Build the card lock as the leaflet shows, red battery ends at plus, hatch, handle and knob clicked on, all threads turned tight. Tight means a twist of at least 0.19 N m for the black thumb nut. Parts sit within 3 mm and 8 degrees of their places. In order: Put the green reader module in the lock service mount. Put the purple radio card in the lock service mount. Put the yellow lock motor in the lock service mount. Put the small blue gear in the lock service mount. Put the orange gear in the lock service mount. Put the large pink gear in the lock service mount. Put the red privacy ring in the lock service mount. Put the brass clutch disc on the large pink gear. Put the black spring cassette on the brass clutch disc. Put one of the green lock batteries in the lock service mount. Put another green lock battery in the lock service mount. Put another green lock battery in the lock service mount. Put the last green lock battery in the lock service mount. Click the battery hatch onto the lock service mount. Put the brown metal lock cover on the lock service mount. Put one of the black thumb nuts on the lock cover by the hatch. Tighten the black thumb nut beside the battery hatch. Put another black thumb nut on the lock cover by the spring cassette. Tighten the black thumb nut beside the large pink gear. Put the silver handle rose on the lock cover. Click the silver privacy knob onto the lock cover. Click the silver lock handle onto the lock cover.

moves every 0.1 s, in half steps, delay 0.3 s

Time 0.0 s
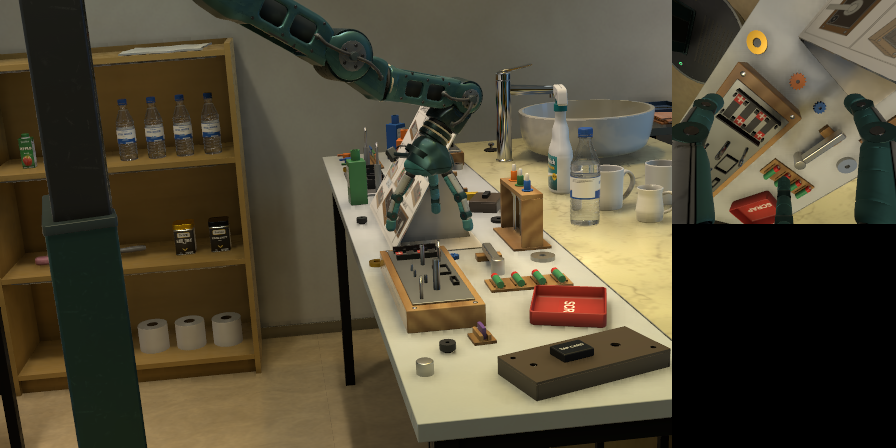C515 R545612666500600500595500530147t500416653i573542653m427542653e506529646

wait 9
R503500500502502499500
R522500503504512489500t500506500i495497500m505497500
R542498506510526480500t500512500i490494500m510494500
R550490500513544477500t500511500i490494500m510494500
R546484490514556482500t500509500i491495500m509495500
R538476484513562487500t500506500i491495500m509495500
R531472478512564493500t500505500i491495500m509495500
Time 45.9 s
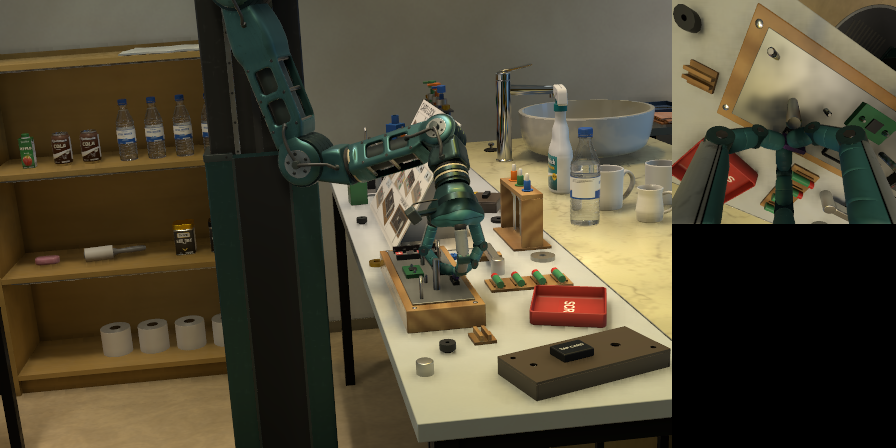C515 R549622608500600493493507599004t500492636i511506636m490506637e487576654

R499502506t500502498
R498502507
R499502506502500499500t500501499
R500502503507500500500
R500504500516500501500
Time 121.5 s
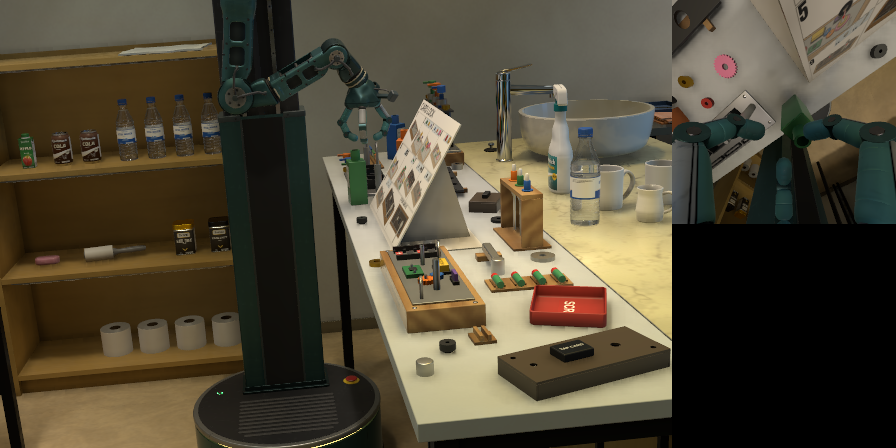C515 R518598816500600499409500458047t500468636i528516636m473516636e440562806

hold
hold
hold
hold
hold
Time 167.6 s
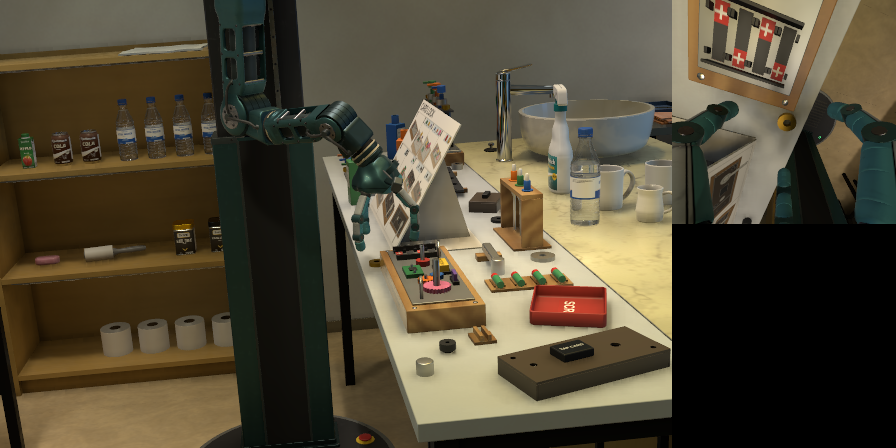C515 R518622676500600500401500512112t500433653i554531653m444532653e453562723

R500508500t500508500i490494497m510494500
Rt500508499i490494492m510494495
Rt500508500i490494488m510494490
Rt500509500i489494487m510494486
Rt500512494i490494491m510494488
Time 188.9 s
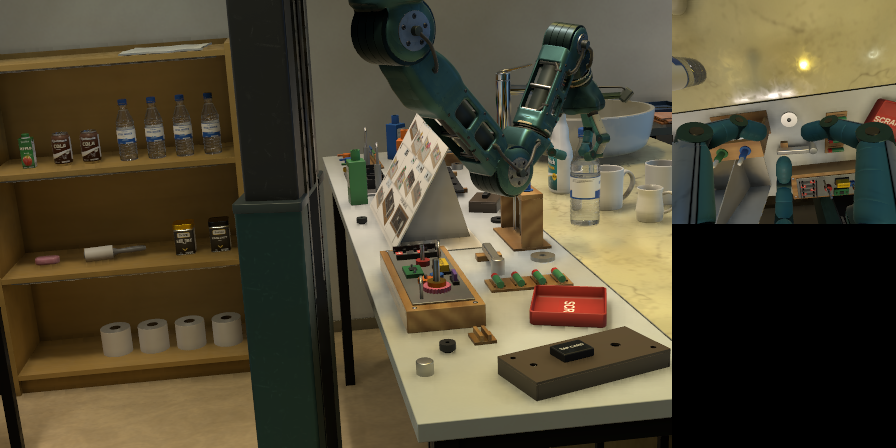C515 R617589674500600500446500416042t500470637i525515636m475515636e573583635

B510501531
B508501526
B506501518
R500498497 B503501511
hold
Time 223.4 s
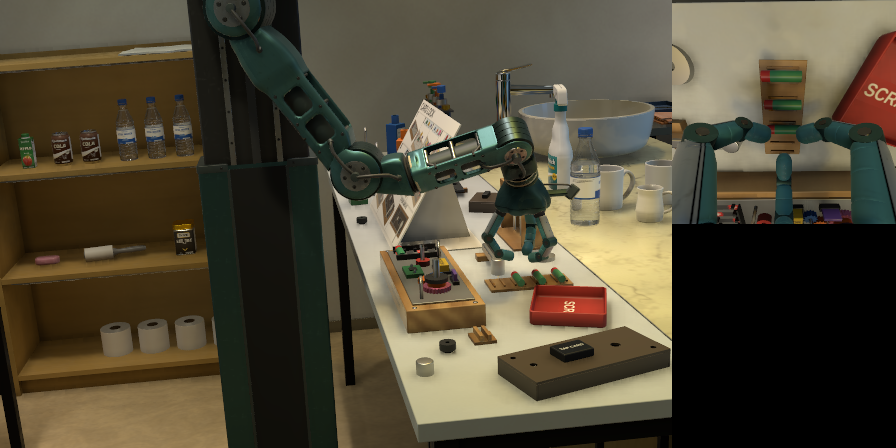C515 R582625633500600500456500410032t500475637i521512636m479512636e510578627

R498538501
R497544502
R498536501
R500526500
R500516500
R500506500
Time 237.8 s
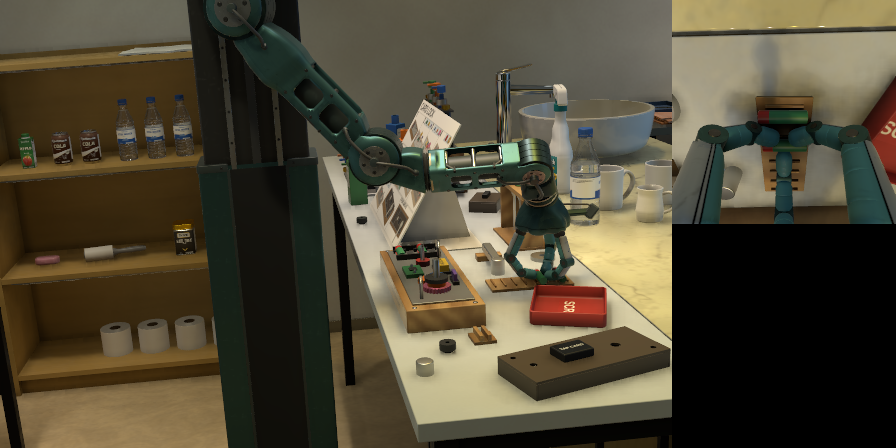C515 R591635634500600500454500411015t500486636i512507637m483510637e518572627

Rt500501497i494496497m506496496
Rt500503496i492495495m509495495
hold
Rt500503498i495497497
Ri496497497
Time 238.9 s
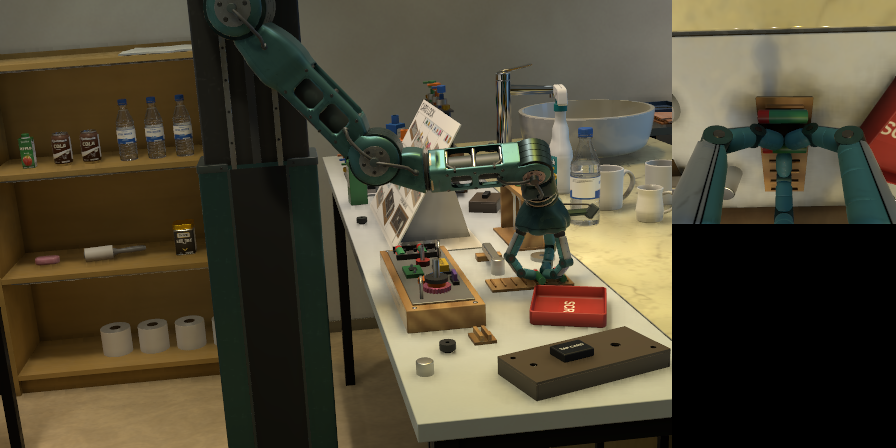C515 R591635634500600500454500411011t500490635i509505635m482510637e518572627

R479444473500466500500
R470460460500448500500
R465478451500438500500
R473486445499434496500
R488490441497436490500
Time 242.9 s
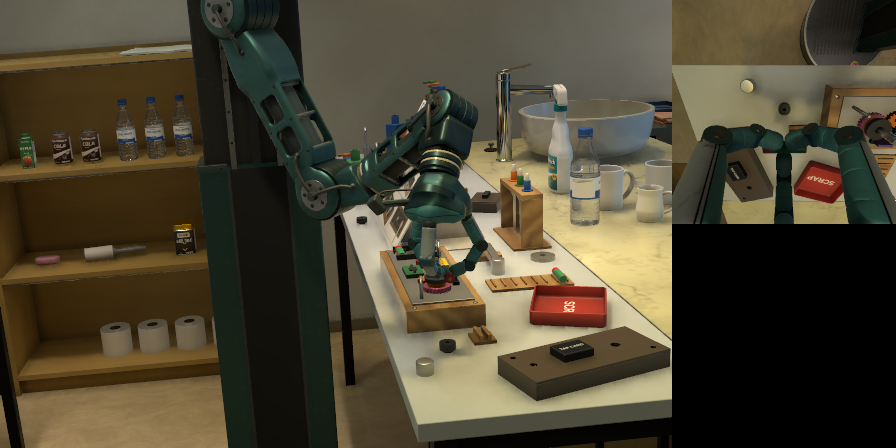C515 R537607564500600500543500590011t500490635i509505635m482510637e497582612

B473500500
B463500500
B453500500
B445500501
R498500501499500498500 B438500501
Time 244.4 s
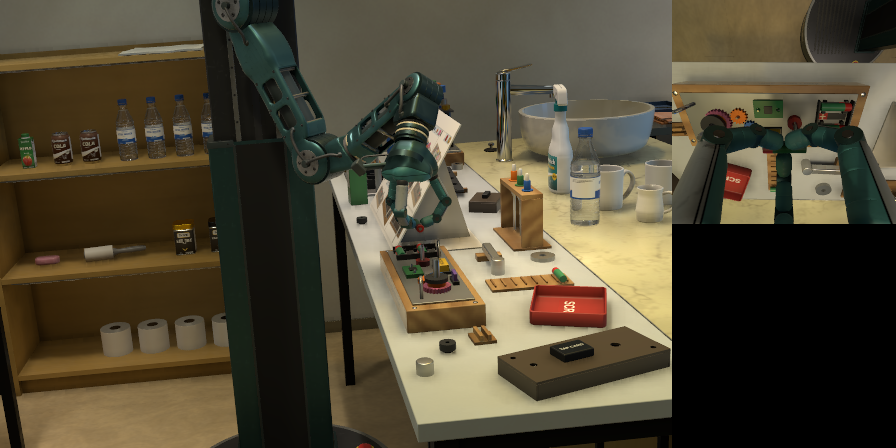C515 R533607637501600499543500590011t500490635i509505635m482510637e492582682

B479500500
B490500500
hold
hold
hold
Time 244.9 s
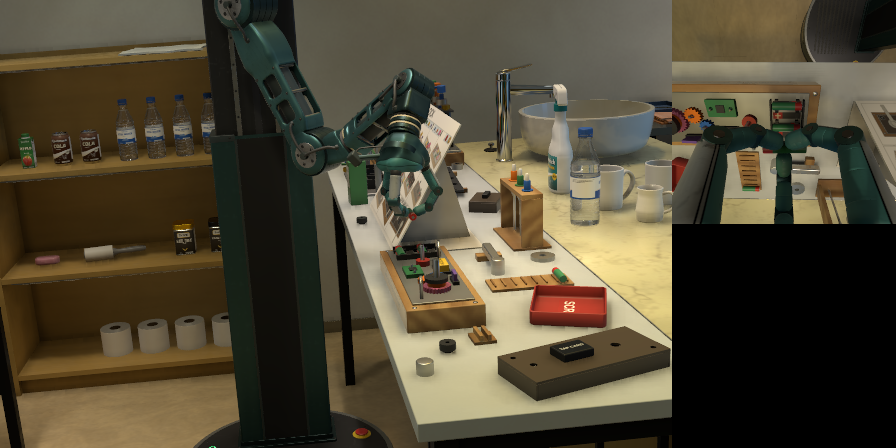C515 R531607655501600499543501590011t500490635i509505635m482510637e491582702

hold
hold
hold
hold
hold
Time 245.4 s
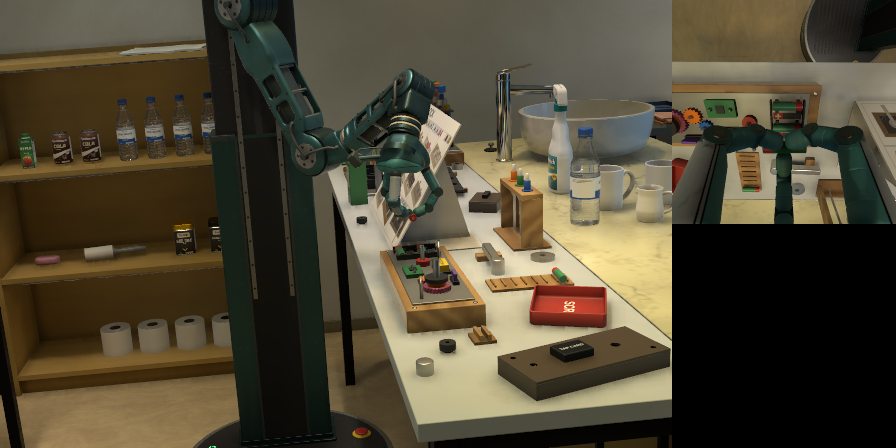C515 R531607654501600499543500590011t500490635i509505635m482510637e491582703

R497516502
R495534506501502502500
R498548507
R501552504500500500500i495498497
R501544502i495498497
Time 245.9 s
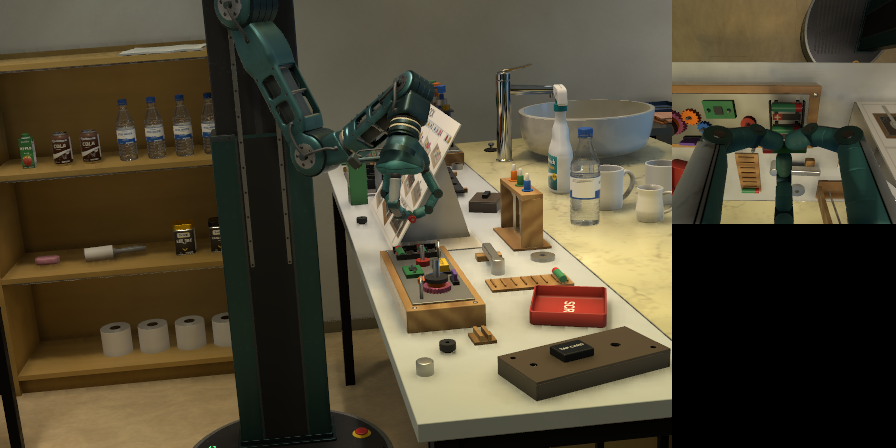C515 R531609655500600500543500590011t500490635i509505635m482510637e490582703

R500532500i495498497
R500520500i495498496
R500512500i495498496
R500506500i495498496
Ri496498497
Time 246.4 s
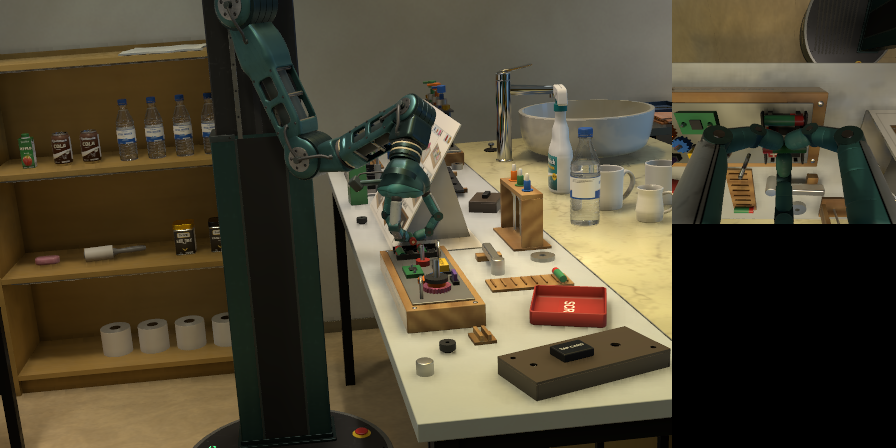C515 R531620655500600500543500590011t500490635i509505635m482510637e487584706

R500500500
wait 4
R499500498
R499504498
R499508498
R499510498
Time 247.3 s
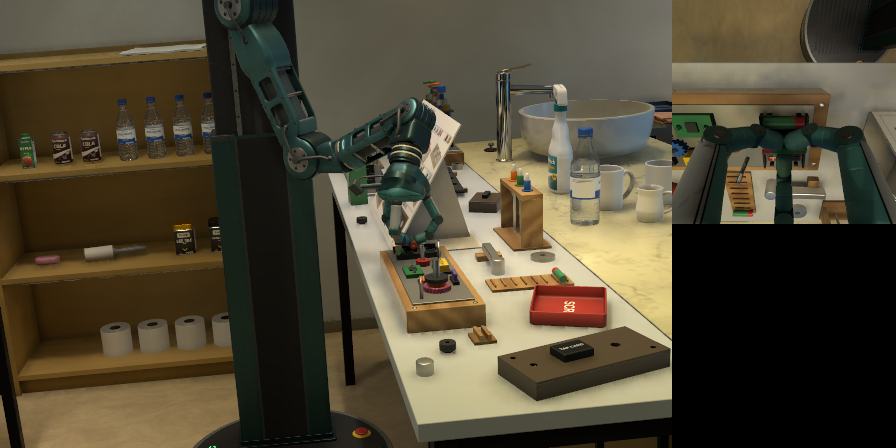C515 R531621655500600500543500590010t500490634i509505634m482511638e486584706

R499508498
R498508501
R498508501
hold
hold
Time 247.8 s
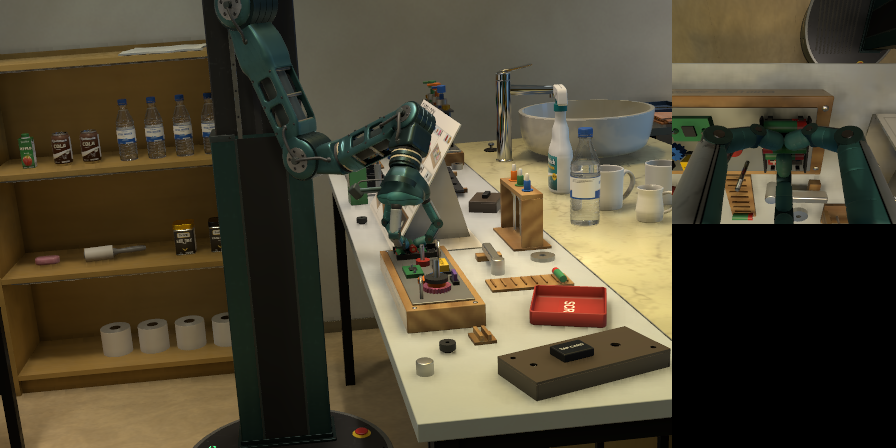C515 R531623655500600500543500590010t500490634i509505634m482511638e486585706

hold
Rt500498500i500500499m506496496
Rt500492501i506503501m502499498
Rt500488503i510506502m499500499
Rt500490502i510506502
R500500500t500493501m498501500
Rt500495501i504503501
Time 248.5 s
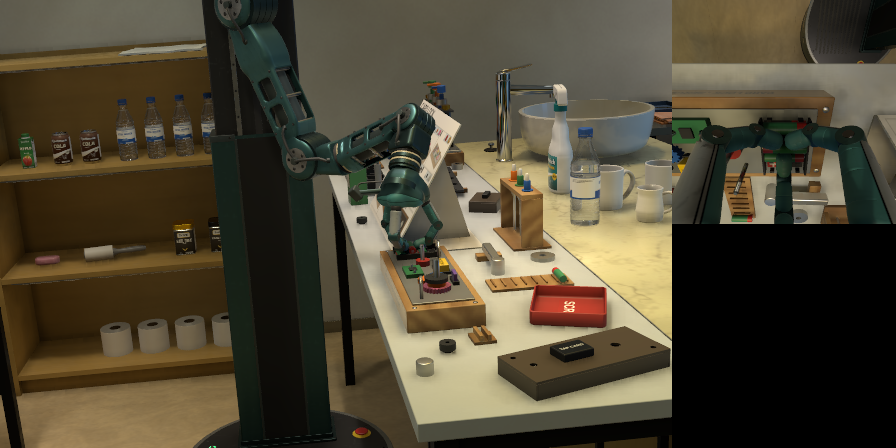C515 R531624655500600500543500590013t500487635i510506634m482510637e486585706

Ri503502501
hold
hold
Rt500499502i502501502
hold
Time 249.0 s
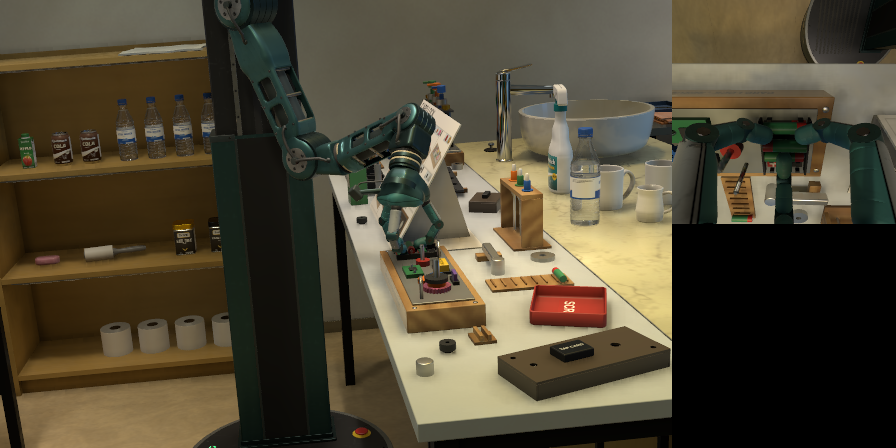C515 R531624655500600500543500590029t500477636i520512636m481511636e486585706

hold
R504492502t500505500i496498500m504498500
R508484501
R513486500t500505499i495497499m504498500
R514494502t500504500i496497500m504498500
Rt500503500i496498500m504498500
Rt500503500i496498500m504498500
R500506500t500504500i496498500m504498500
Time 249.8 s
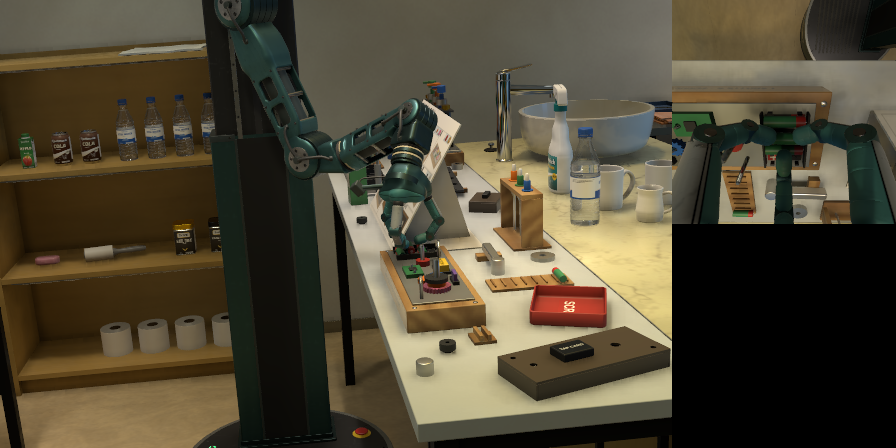C515 R532621655500600500543500590020t500482636i517510636m484509636e487584706

R500514500t500504500i496498500m504498500
R500518500t500504500i496498500m504497500
R498520501t500504501i496498501m504497500
R500520500t500503501i497498501m504497500
R500518500t500503501i497498501m502499500
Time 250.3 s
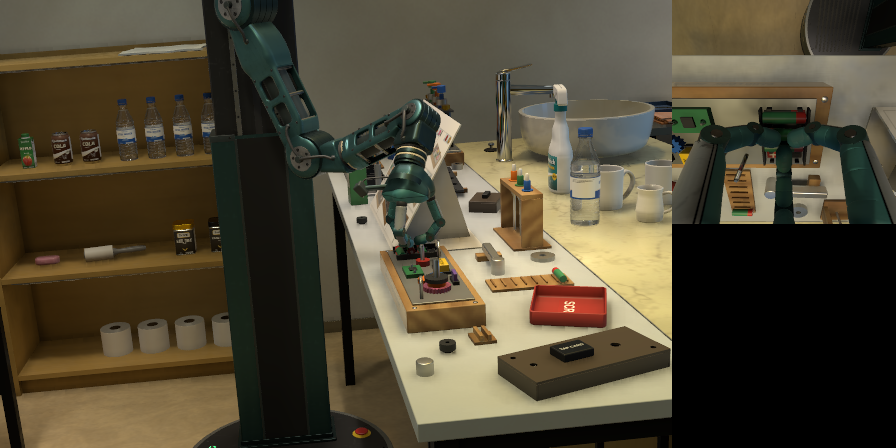C515 R533622655500600500543500590008t500488636i511506636m489506637e488584706

R500516500t500504501i496498501m500500499
hold
Rt500500499i499499499m503498498
Rt500502498i496498497m507496496
R501512502t500503498i495497497m508495495
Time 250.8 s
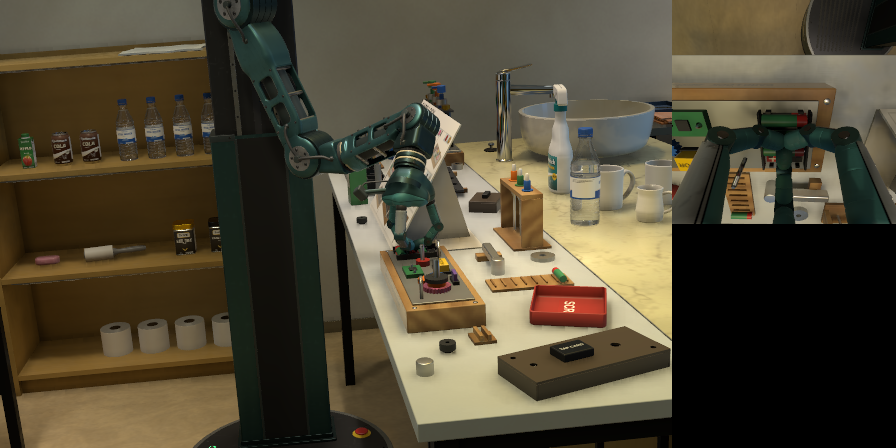C515 R533624655501600499543501590000t500493636i507504636m492505637e487584706

R500484500t500502500i497498499m506497497
R499452498502500503500
R500424497t500498500i501501499m500500498
R502420496499504498500t500489502i509505501m492505500
R514438479491520494500t500484501i513508501m487508500
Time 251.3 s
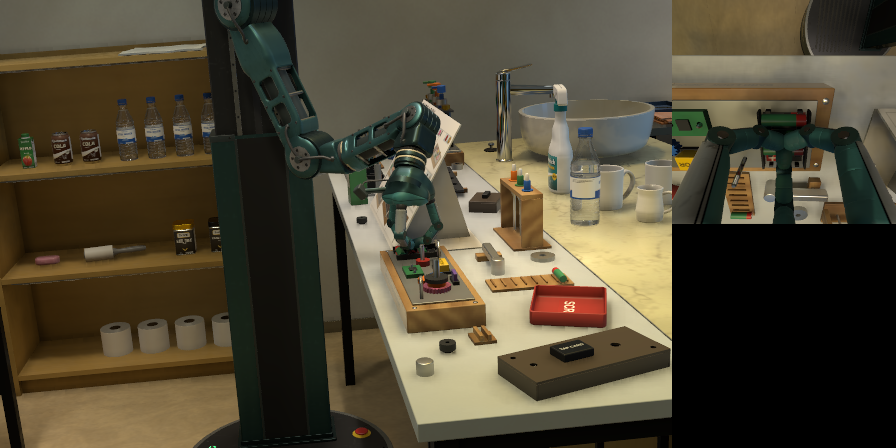C515 R533622655500600500543500590000t500492636i507504635m493504636e487584706

R530460457483540488500i512507501m487507501
R541478441478552481500
R546488435479556476500
R549494435481558469500t500499500
R547496439483556465500
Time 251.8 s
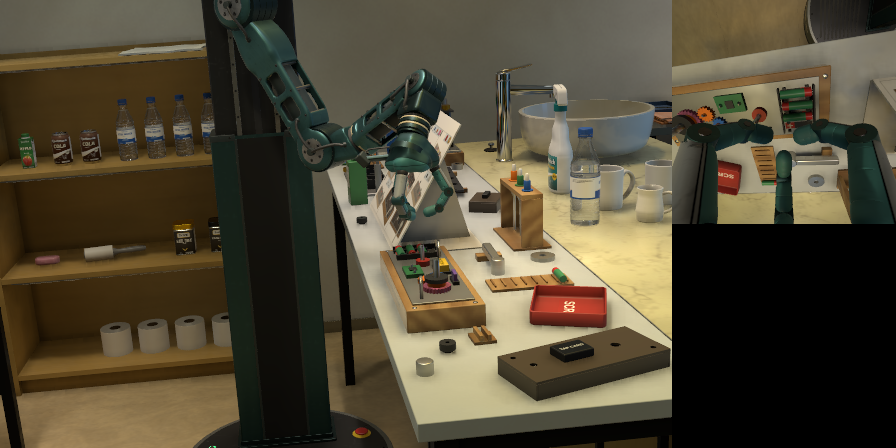C515 R537607649505600492559504580027t500477637i519511636m481511636e495580701

R544498446488554461500
R545498453496552458500
R544500462500552454500
R543502470503552455500
R539502478509550456500
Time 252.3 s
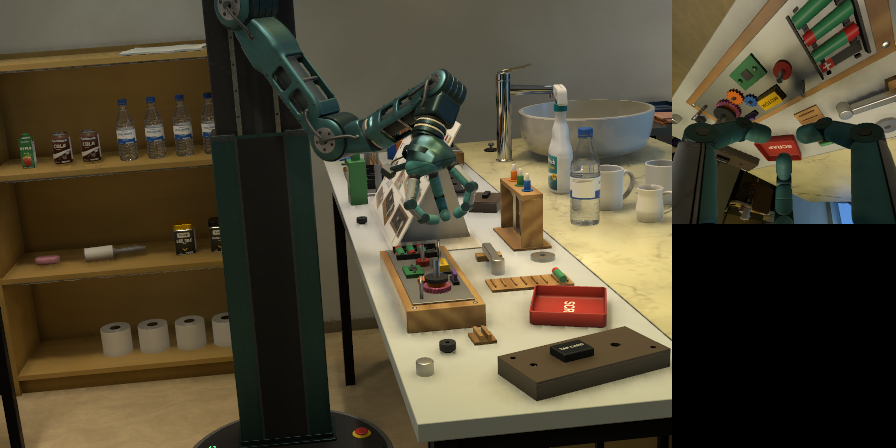C515 R550605633523593471590490542032t500475637i521512636m479512637e501573694

R536500485512550456500
R533500490516550458500
R529500495518552458500
R524500499522552463500
R522500503526552465500
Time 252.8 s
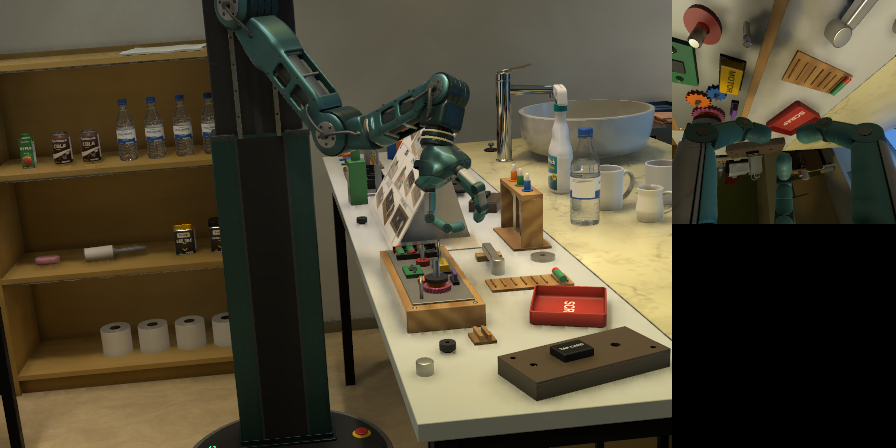C515 R561605627542582461588453499032t500475637i521512636m479512637e503570689

R518498507528550468500
R513498510531552468500
R508500514534552472500
R503500518535552476500
R499500521538552481500
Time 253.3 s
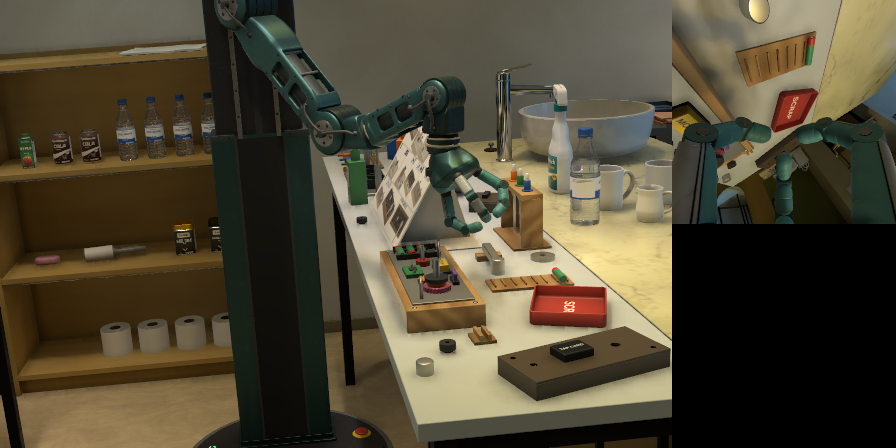C515 R567605627548576457559435451032t500475637i521512636m479512637e502569686

R497500525541550484500
R491502527543550487500
R485500529544550489500
R479500531545550493500
R474498535544550499500
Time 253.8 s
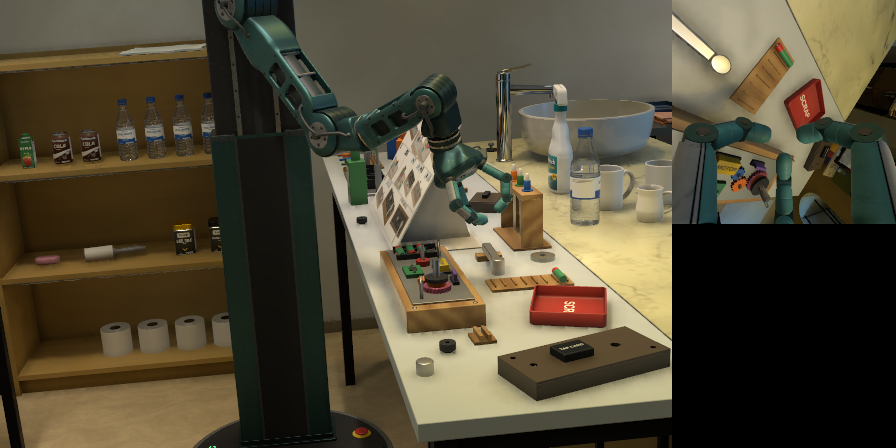C515 R567605633543581461515450415032t500475637i521512636m479512637e500569684

R465498537545550503500
R458498537543552507500
R448502537541554511500
R441502535537554515500
R434506535533554520500
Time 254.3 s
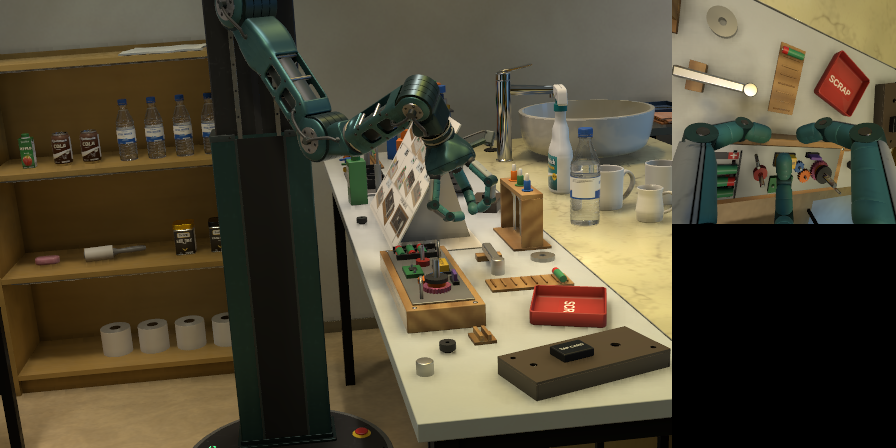C515 R560605642532592478472487405032t500475637i521512636m479512637e496571684

R431506535528556524500
R434508535522558526500
R443508531517556525500
R462506519509550518500
R483504508504542509500
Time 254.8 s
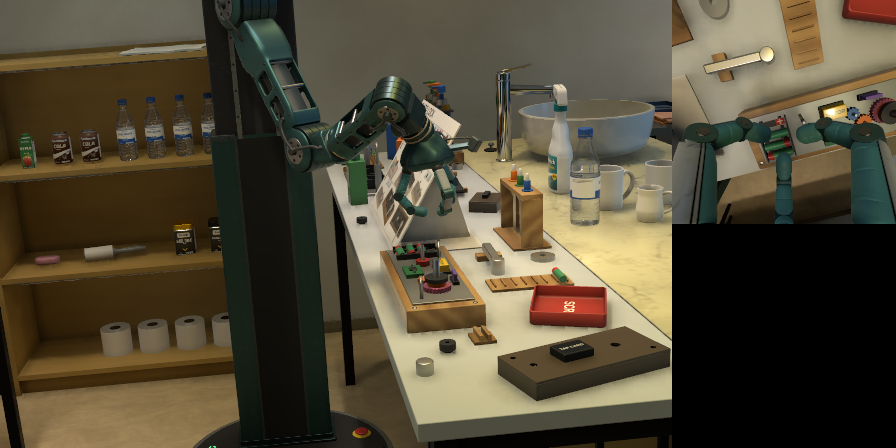C515 R544606652510599496430504428032t500475637i521512636m479512637e488577687

R497502502500530503500
R500502500500518500500
hold
R500500500500502500500
hold
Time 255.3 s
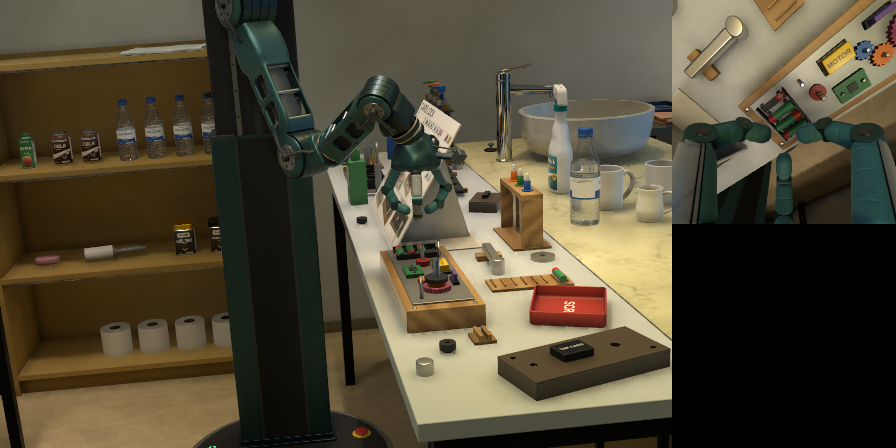C515 R537608655499600500409500459032t500475637i521512636m479512637e484581693

hold
B502500500
B510500500
B521500500
B532500500
B542500500
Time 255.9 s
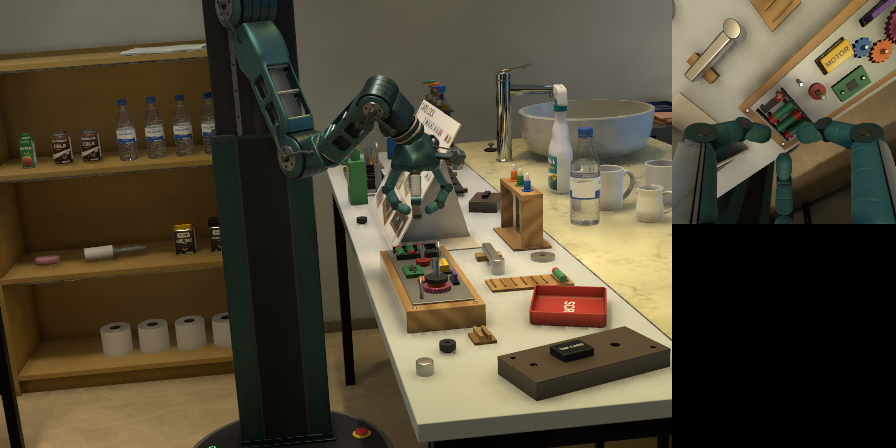C515 R537607655500600500408500460032t500475637i521512636m479512637e484581693

B551500500
B559500499
B565500499
B569500499
B571500500
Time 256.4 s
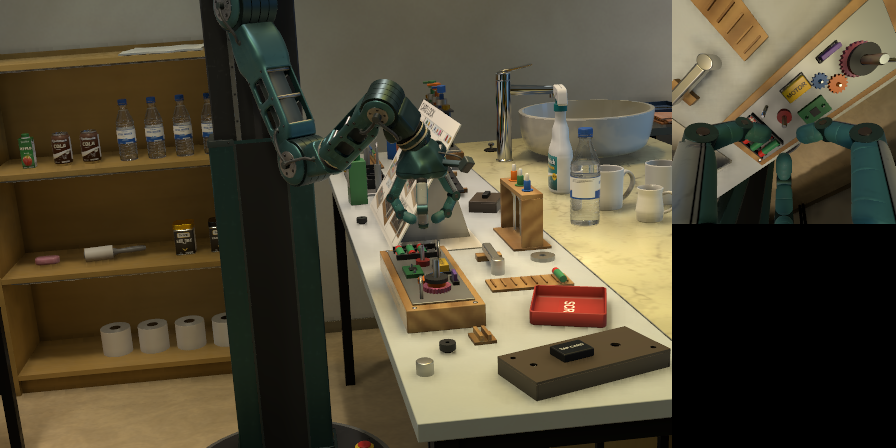C515 R538608635500600500408500460032t500475637i521512636m479512637e485581676

R500500497 B571500500
B570500500
B567500499
B562500499
B554500500
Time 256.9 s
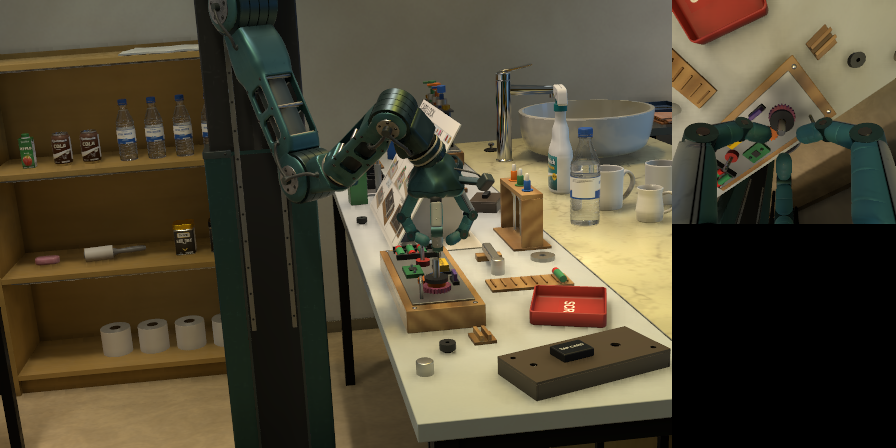C515 R541608599500600501408500460032t500475637i521512636m479512637e487581641

B547500500
B537500500
B527500500
B516500500
hold
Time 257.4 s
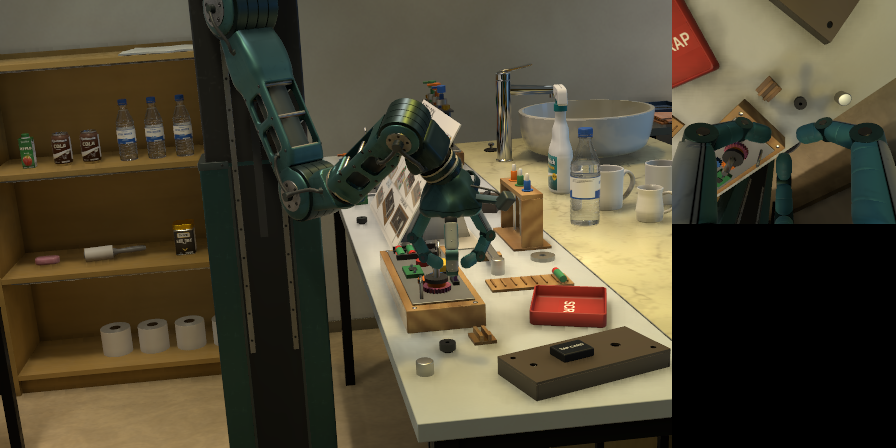C515 R542608570500600501408500461032t500475637i521512636m479512637e489581610

hold
hold
hold
hold
hold
